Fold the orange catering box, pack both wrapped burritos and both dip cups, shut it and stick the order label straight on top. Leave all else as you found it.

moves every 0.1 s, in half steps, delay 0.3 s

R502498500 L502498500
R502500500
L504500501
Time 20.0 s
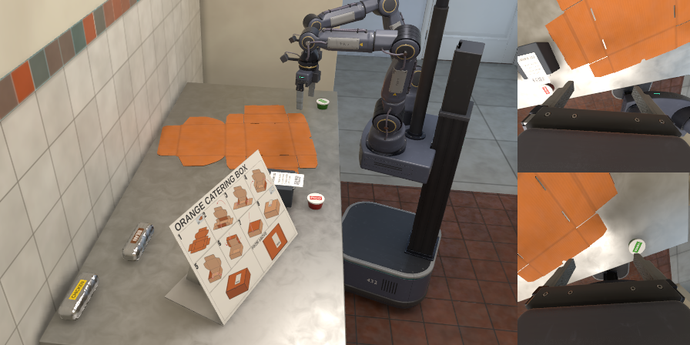C533 R558715762500600500542500591110e632641782 L546700671500600500542500591110e622637654

Re498488500 Le500488500
Re496480501 Le498478502
Re494476501 Le496474501
R504502503e494476499 L502500502e496472501
Re492472499 Le496466501
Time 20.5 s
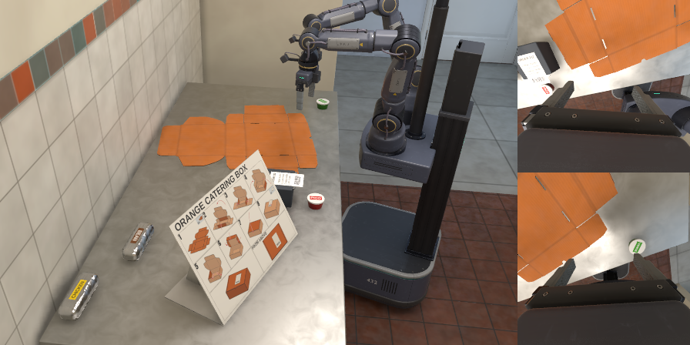C533 R558715762500600500542500591110e632640781 L546700671500600500542500591110e622636654

Re490468501 Le494464503
Re488466500 Le492460503
Re488466498 Le492458503
Re486466498 Le490458503
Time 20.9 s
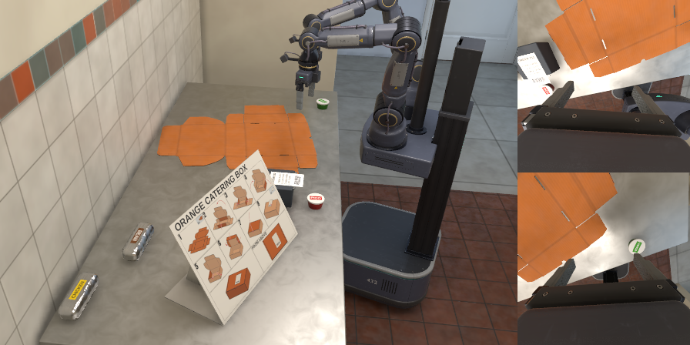C533 R558715762500600500542500591110e631635781 L546700671500600500542500591110e622630654

Re486468498 Le490460503
Re486468498 Le487460504
Re484468498 Le487460504
R502498500e484468498 Le485460504
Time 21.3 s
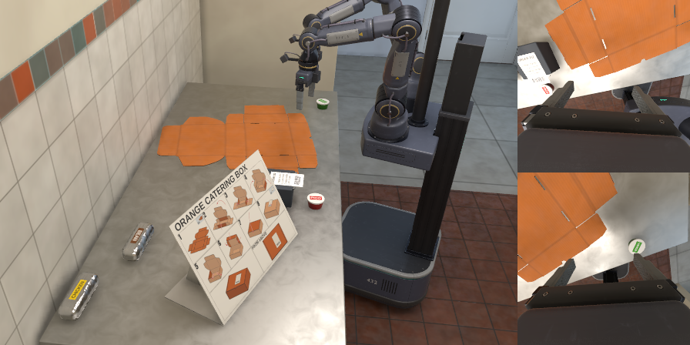C533 R558715762500600500542500591110e628627781 L546700671500600500542500591110e620621655

Re484470498 Le483460504
Re484472498 Le485464504
Re488478496 Le487470504
Re490482497 L502496500e490478503
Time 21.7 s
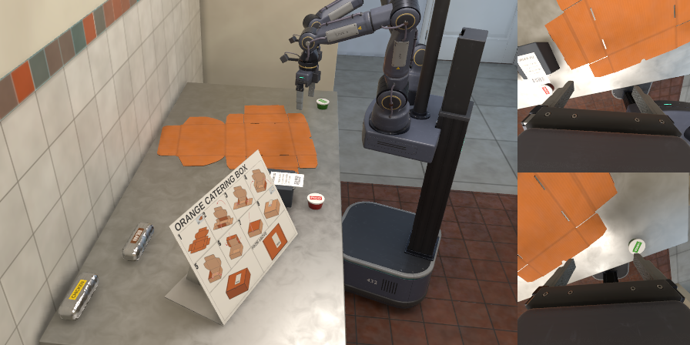C533 R558715762500600500542500591110e625620781 L546700671500600500542500591110e617612655

Re492486499 Le492482503
hold
R504496501
hold
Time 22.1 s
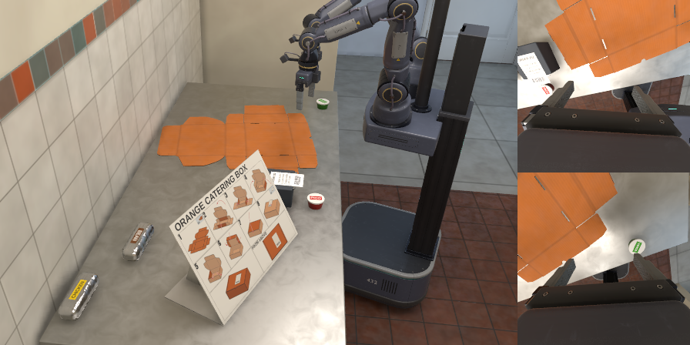C533 R558715762500600500542500591110e622615780 L546700671500600500542500591110e614606656

hold
R502498500
hold
hold
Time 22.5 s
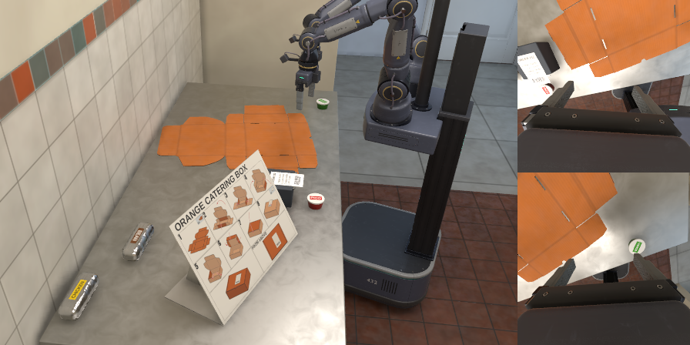C533 R558715762500600500542500591110e622614780 L546700671500600500542500591110e614605656

B501500504
B503502514
B507504528
B511506543
B514507556
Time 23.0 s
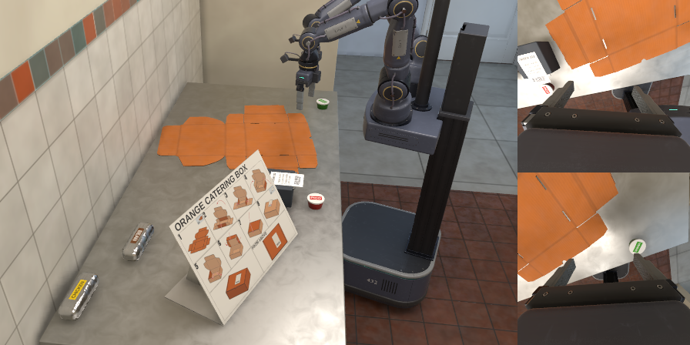C533 R557715761500600500541500591110e621614780 L546700670500600500541500591110e614605656

B515508564
L504498501 B516509569
B517510573
B517510572
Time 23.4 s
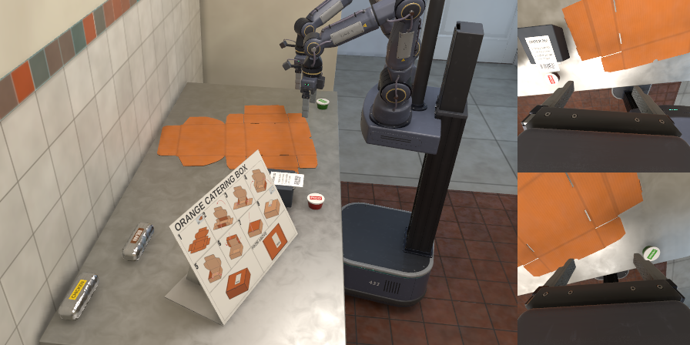C533 R547715746500600500528500596110e610614774 L549700654500600500528500596110e617605650

B516509566
B514507559
B511506548
B508504534
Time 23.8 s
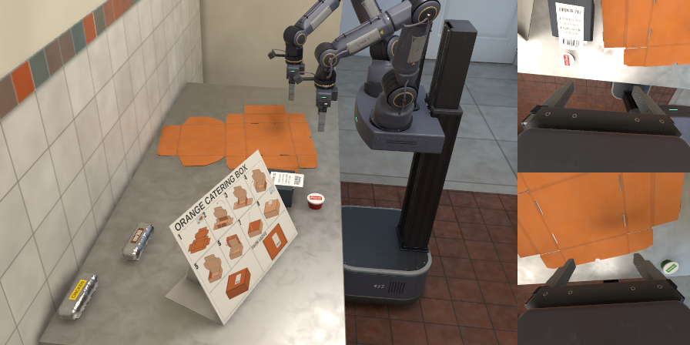C533 R536715720500600500507500600110e592614761 L557700631500600500507500600110e625605642

B505503519
hold
hold
hold
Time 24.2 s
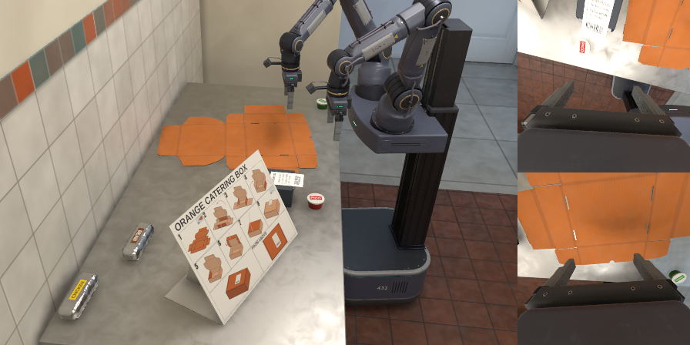C533 R533715703500600500494500600110e581614750 L565700617500600500494500600110e632605637

hold
hold
R477512533500500500460 L463518517500500500460
R452524566500500500460 L425538532500500500460
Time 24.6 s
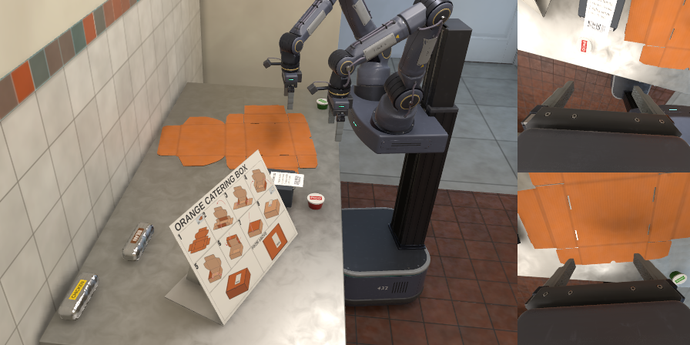C533 R533715703500600500494500600110e580614749 L565700617500600500494500600110e632605636

R438530582500500500460 L410546540500500500460
R438528580 L410546538500500502460
R443526579500502502460 L412544538500500502460
R445526579500502500460 L412544538500500500460
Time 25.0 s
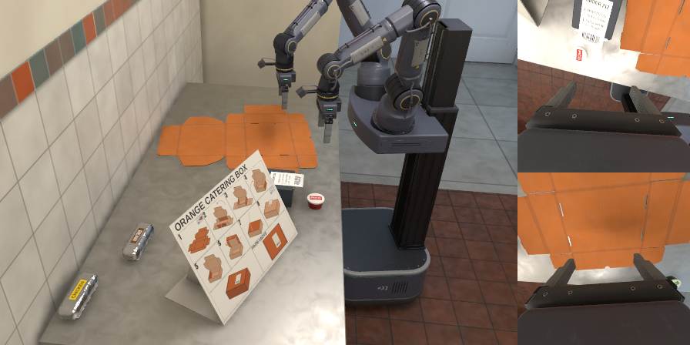C533 R526719711500600500494500600110e577616751 L555706621500600500494500600093e623606635

R443528579500500500460 L412544538500502502460
R443528577500500500460 L412544536500502502460
R443526577500500502460 L412544536500500502460
R443528579500500502468 L410546538500500502472
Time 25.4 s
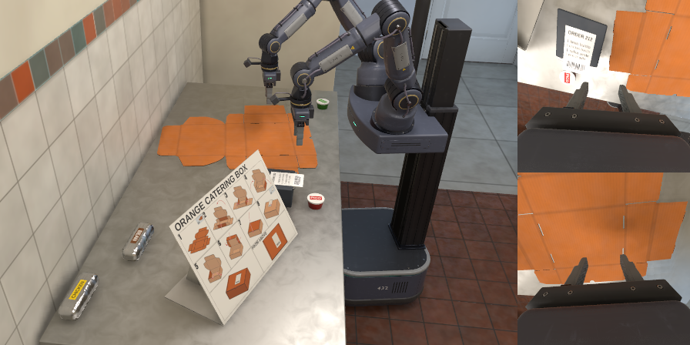C533 R513725728501600500495500600053e570620758 L535716629501600500494500600049e601611634

R443528577 L414544537
R443528577 L414544537
R443528575 L412544534
R443528575500502500500 L412544534
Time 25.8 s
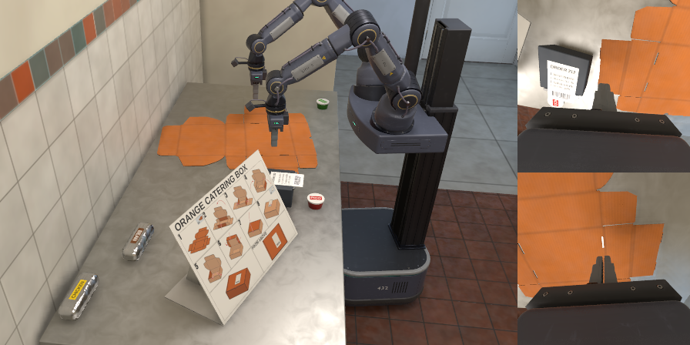C533 R500732745500600500494500600000e562627765 L515726637500600500495500600000e582621637

R443528577 L412544536
R447524573 L418542535
R467514546 L451526521
L485506506
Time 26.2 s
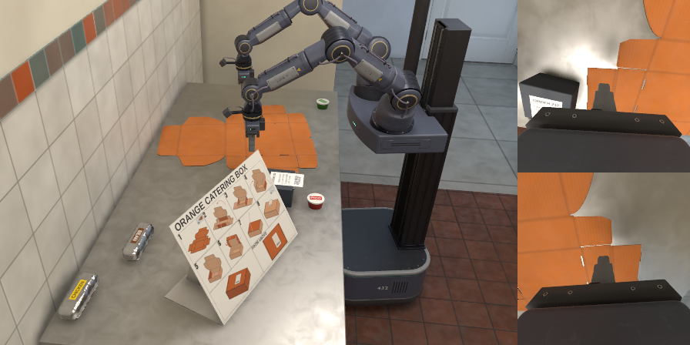C533 R486738762501600500495500600000e554638772 L496736645500600500495500600000e566636643

hold
hold
hold
hold
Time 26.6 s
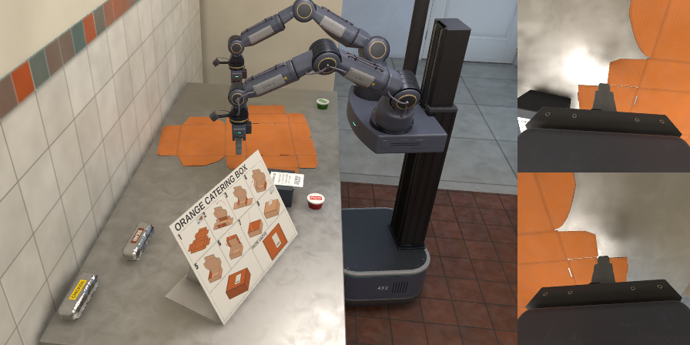C533 R480741769501600500495500600000e550646776 L486741648500600500495500600000e557647647

hold
L504496499
hold
hold
hold
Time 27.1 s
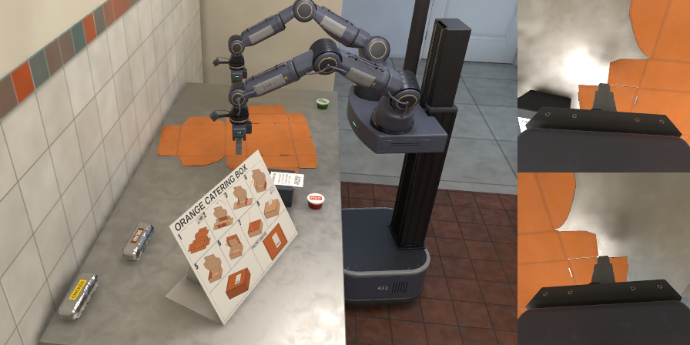C533 R480741769500600500495500600000e550646775 L486741648500600500495500600000e557647647

R502536498 L502536500
R501572496 L500574498
R498584498 L500584498
R500570500 L500570498
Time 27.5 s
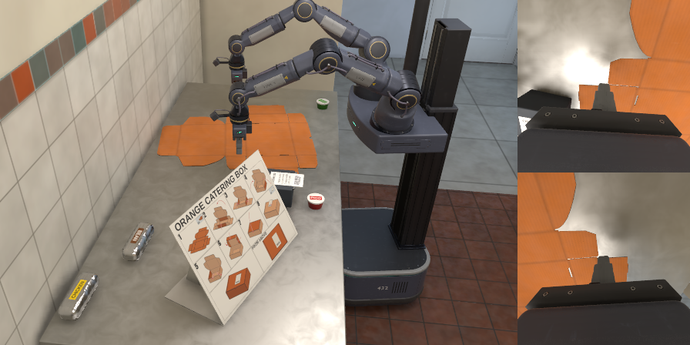C533 R480741769500600500495500600000e550646775 L486741648499600500495500600000e558647647

R504554501 L504554501
R502536500 L504538501
R502518500 L502518500
hold
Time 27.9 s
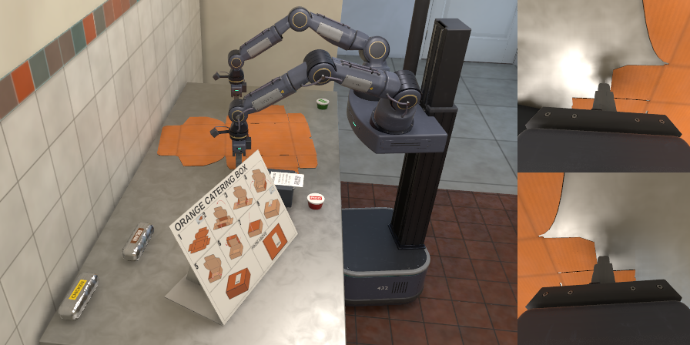C533 R480758769501600500495500600000e546655775 L486758648500600500495500600000e554656647

R502506500500500500500
hold
R502506498 L502508500
R503502490 L501504508
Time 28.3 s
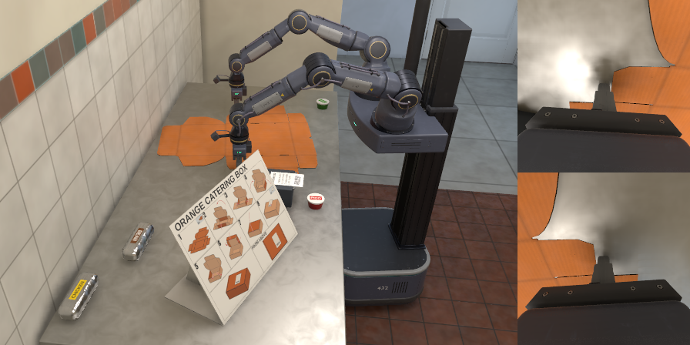C533 R480761769500600500495500600000e545658774 L486761648500600500495500600000e553659647

R504500482 L500500516
R505498480 L501500518
L502498512
R503490492 L503490508
R503478490 L503480510
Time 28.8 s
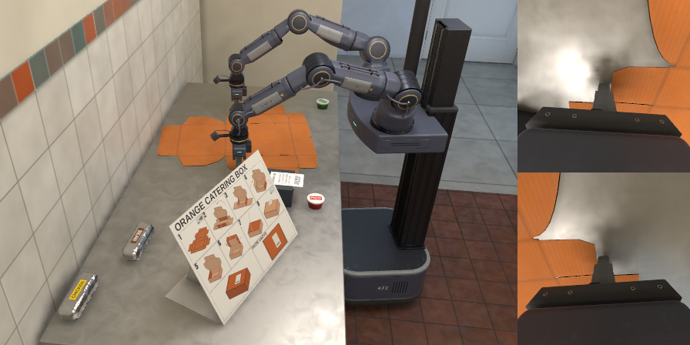C533 R480761768500600500495500600000e545658774 L486761649500600500495500600000e552659648

R504468488 L500468512
R504464486 L502462514
R502460482 L502462516
R503462480 L501462520
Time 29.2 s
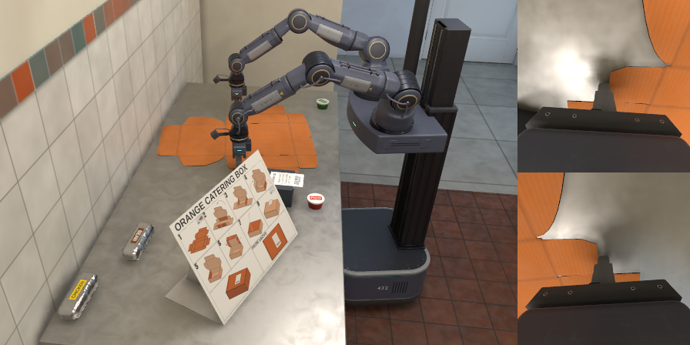C533 R480759767500600501495499600000e546656773 L486759650500600499495501600000e553658648

R503464476 L501464524
R504466474 L500466526
R504468472 L500468528
R504474474 L500474526
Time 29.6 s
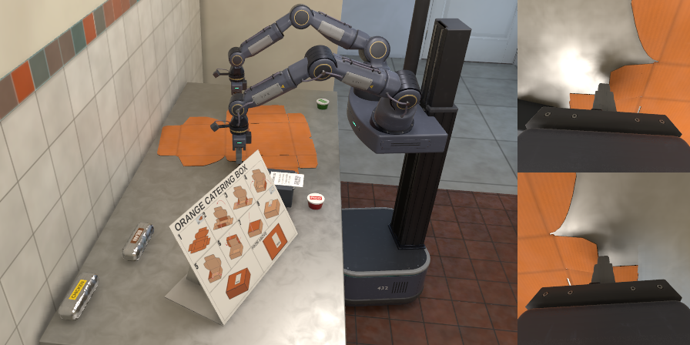C533 R480751766500600501495499600000e547651773 L486752651500600499495501600000e554653649

R503494494 L501494504
R501518520 L503516480
R501538535 L504536468
R502546533 L504546468
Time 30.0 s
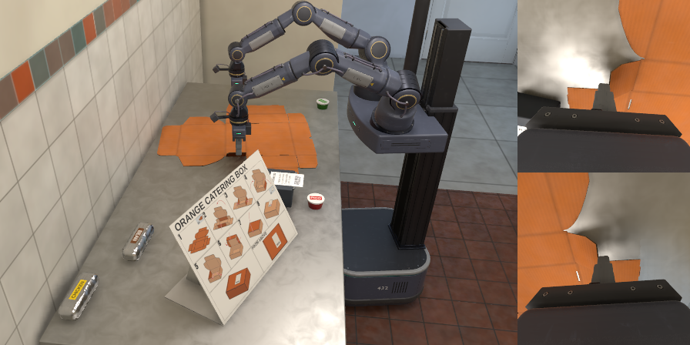C533 R481745761500600501495499600000e549648771 L486745655500600499495501600000e555649651

R501554520 L505556478
R501554506 L503554494
R503524496 L501524504
R504488488 L500488512
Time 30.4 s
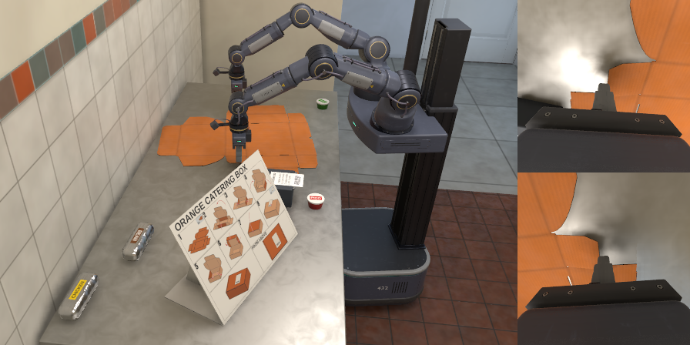C533 R480752767500600500495500600000e547652774 L486752650500600500495500600000e554654648

R504464484 L502462516
R504458482 L504458517
R503456476 L501458522
R502456470 L500458530
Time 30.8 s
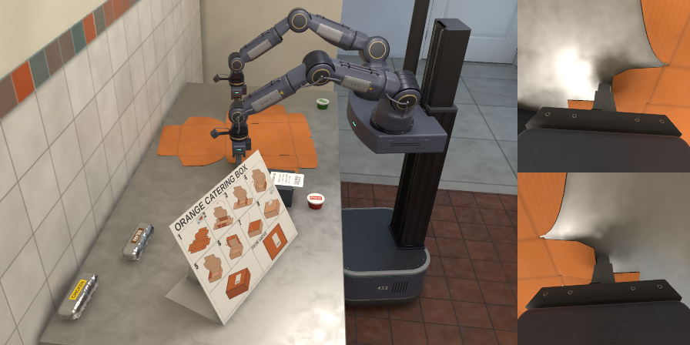C533 R480758767500600500495500600000e546655774 L486758650500600500495500600000e553657648

R503460464 L501458536
R504462458 L500460542
R505468452 L499470548
R505478448 L499478554
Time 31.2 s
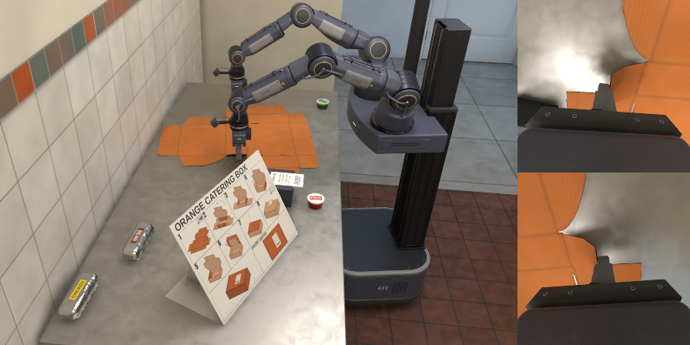C533 R481749762500600500495500600000e548650771 L486749655500600500495500600000e555651651

R506488444 L498488556
R504498440 L500496559
R505506438 L500506561
R505512438 L499514563
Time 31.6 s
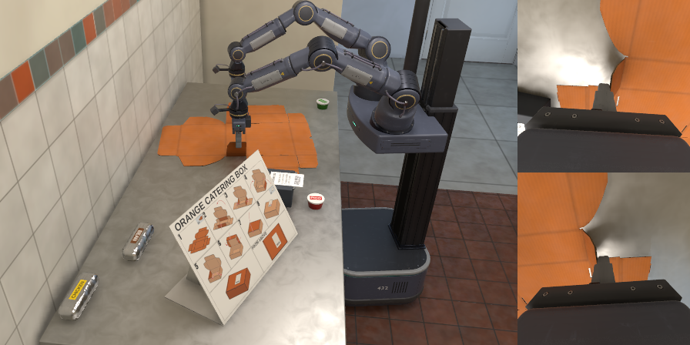C533 R481742752500600500495500600000e549646766 L485742665500600500495500600000e555648656

R507522438 L499522563
R505532446 L499532554
R504542454 L500542546
R503546466 L499546534
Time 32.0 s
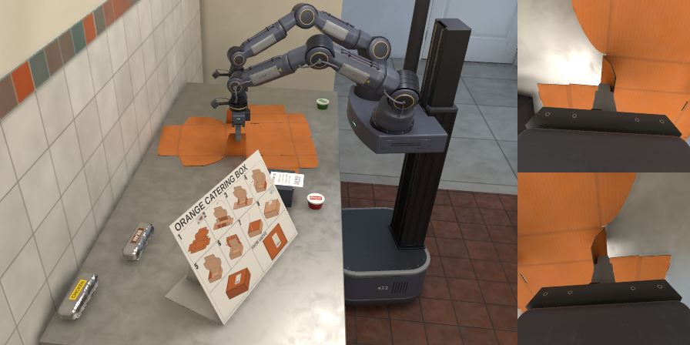C533 R482743739500600500495500600000e549648758 L485743678500600500495500600000e554649663

R503544480 L501544518
R503536492 L501536508
R502520500 L502520500
hold
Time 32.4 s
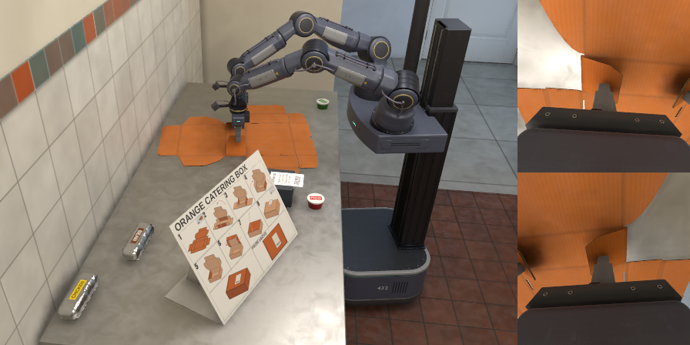C533 R482752729500600500495500600000e547654752 L484752688500600500495500600000e552656670

hold
hold
R502498500
R504494503 L504494499
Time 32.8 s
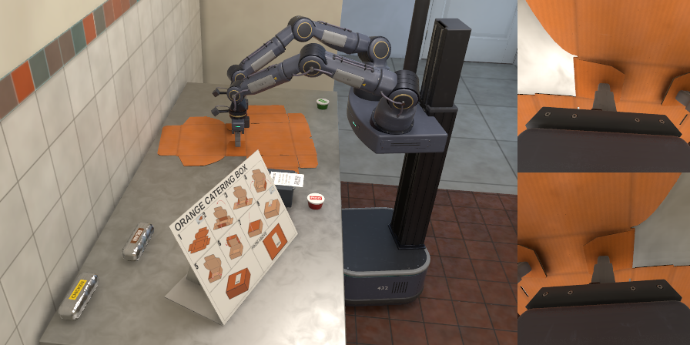C533 R482757728500600500495500600000e546658751 L484757689500600500495500600000e551660671

R506474515 L508474487
R510450528 L513450476
R517442537 L521440467
R527446540 L531446464
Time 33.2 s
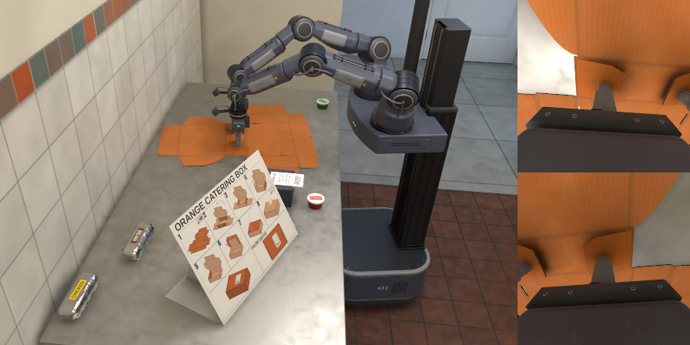C533 R483756728500600500495500600000e546657751 L484756689500600500495500600000e551659670

R541462542 L545462464
R553476544 L558476462
R559486553 L565486452
R558492561 L564492444
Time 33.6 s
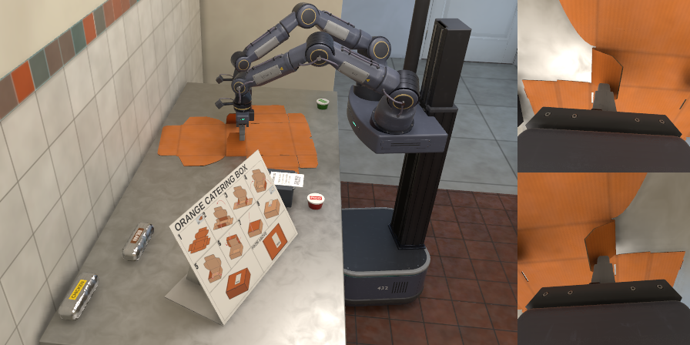C533 R487745736500600500495500600000e550646757 L489745681499600500495500600000e555648665

R552498576 L558500429
R546506591 L554506415
R543508597 L553508410
R541508595 L551508410
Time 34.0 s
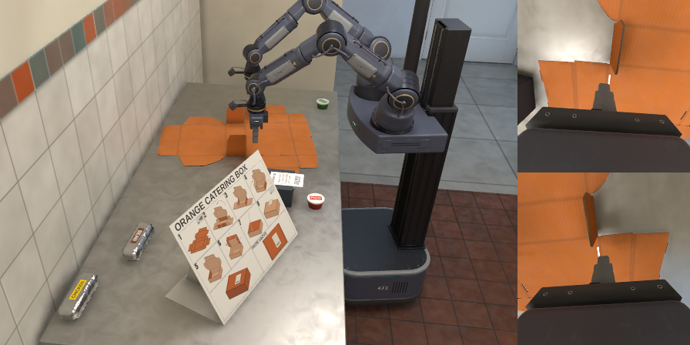C533 R499742748500600500495500600000e556635765 L503743671499600500495500600000e562636658

R542508593 L551508410e526490443
R541510595 L551510410e526494443
R543514597 L551514408
R540522588 L548520418
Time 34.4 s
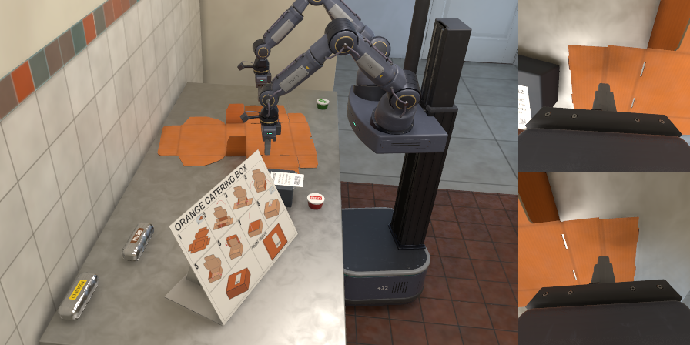C533 R508744769500600500495500600000e561629777 L514745651499600500495500600000e569630646

R528542560 L534542442
R515562534 L519564468
R506562513 L508562489
R503546505 L503546496
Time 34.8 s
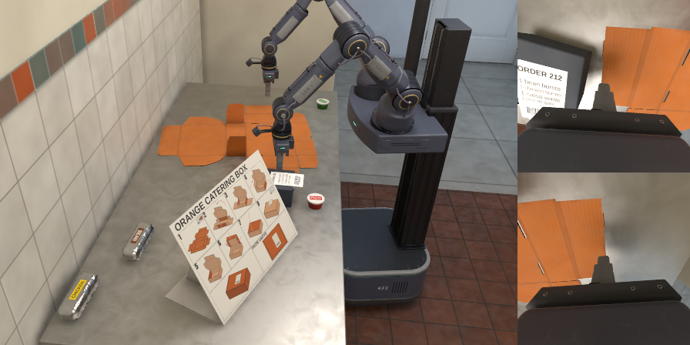C533 R516749788500600500495500600000e565628788 L524749633499600500495500600000e574629635

R502522500 L502522500
hold
R500500500
hold
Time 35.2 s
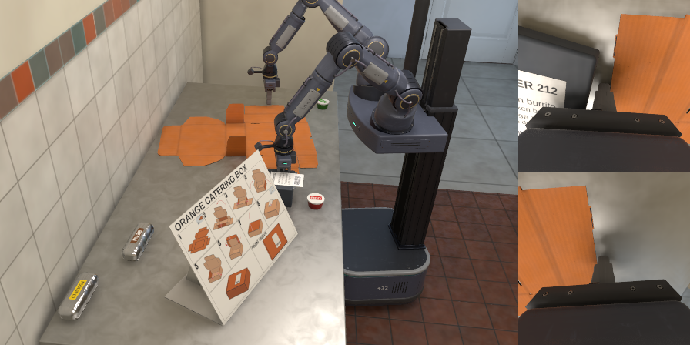C533 R517761791500600500495500600000e560636791 L525761630500600500495500600000e570636632

R500500498
R501500492 L503502508
R502498486 L502500514
R502498486 L502500516
hold
R501490496 L503492510
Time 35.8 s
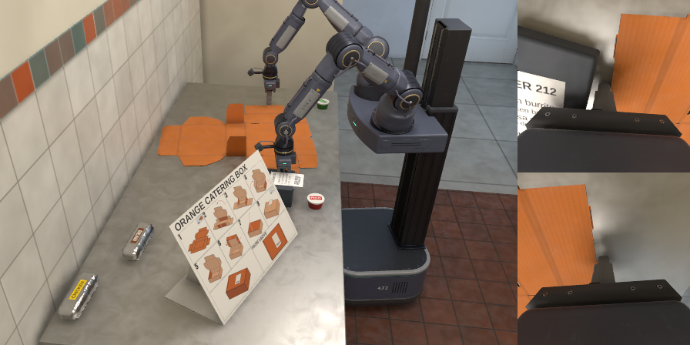C533 R517761791500600500495500600000e560636791 L525761630499600500495500600000e569637632

R501478494 L502480512
R503470490 L500470512
R504466486 L500466514
R502464484 L500464518
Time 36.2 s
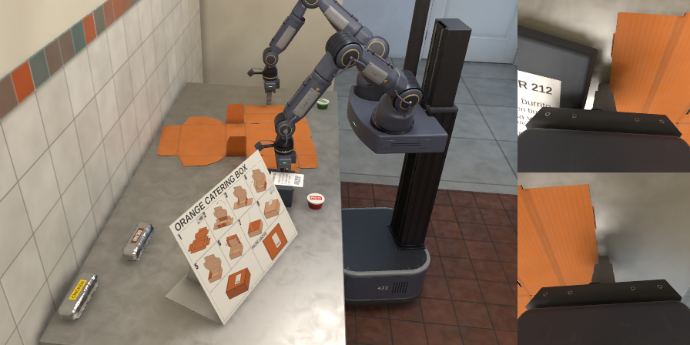C533 R517760790500600501495499600000e560636790 L525760631500600499495501600000e569636633

R503464480 L499464522
R503466476 L500466526502502500500
R502468474 L500468528
R502470470 L500470530
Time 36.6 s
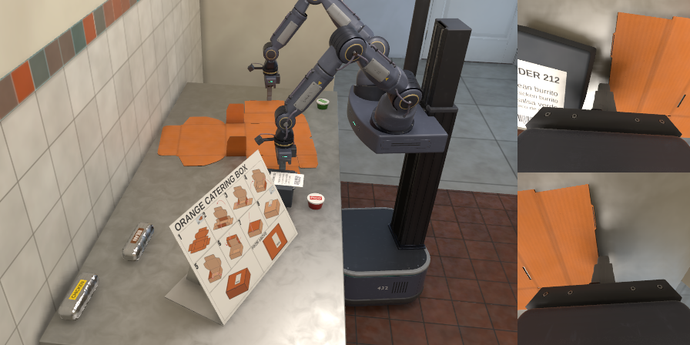C533 R517753789500600501496499600000e563631789 L525754632500600499495501600000e572632634

R504474470 L500472532
R503484478
L500494514
hold
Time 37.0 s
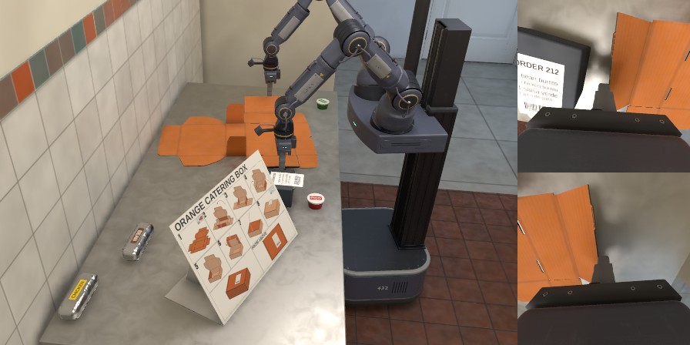C533 R517747785500600501496499600000e566627787 L525747636500600499495501600000e575628637

hold
R500488514 L502488486
R506476531 L510476471
R542472516 L544472490
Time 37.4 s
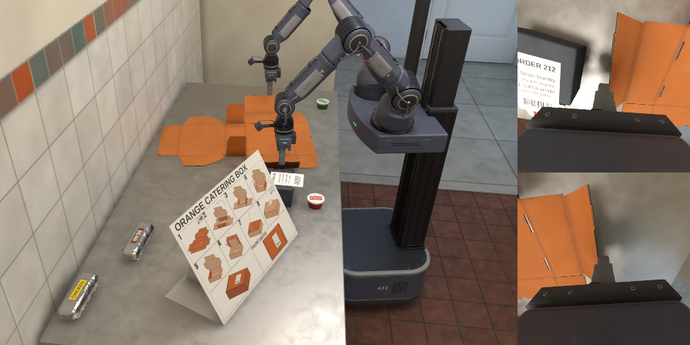C533 R517745783500600501495499600000e567625786 L525745638500600499495501600000e576626638

R583478485 L580478523
R595492459 L590492551
R592508446 L586508564
R578526444 L572526562
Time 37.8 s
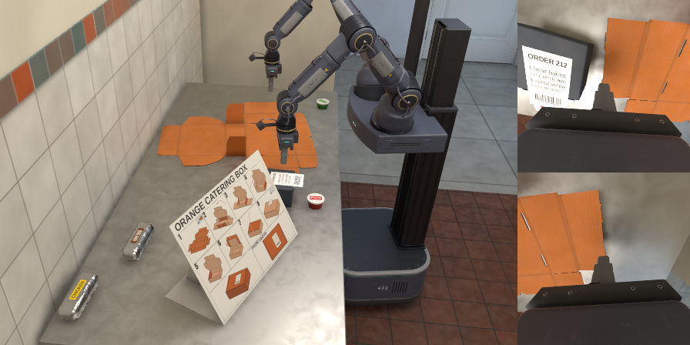C533 R521741787500600500495500600000e572622789 L529741635500600500495500600000e581623635

R565542452 L559542555
R540562471 L536562533
R518578488 L516578512
R504572499 L504572503
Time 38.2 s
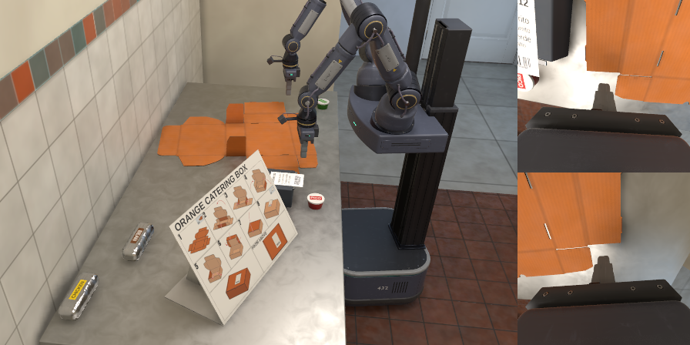C533 R540743776500600500495500600000e578616784 L547743647499600500495500600000e586617641

R502552500 L502552500
R502526500 L502526500
hold
hold
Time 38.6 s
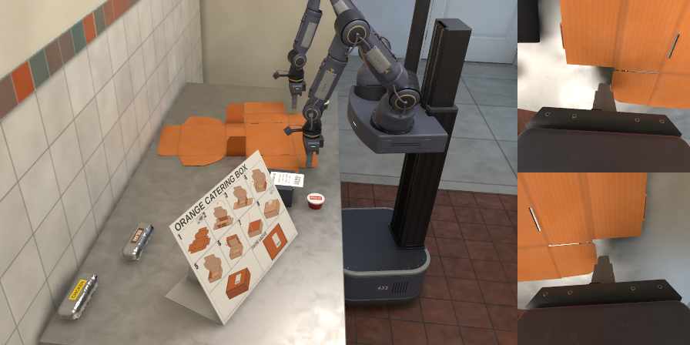C533 R545757773500600500495500600000e567624779 L551758652500600500495500600000e575624646

R501500492 L503502510
R500498484 L501500518
L501500518
L503498510
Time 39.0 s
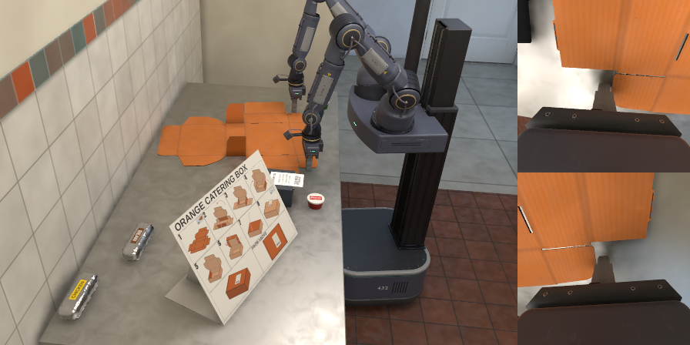C533 R545761773500600500495500600000e564626778 L551761652500600500495500600000e572627646

R501490494 L503492510
R501478492 L501480510
R501468490 L501470510
R502464486 L500464514
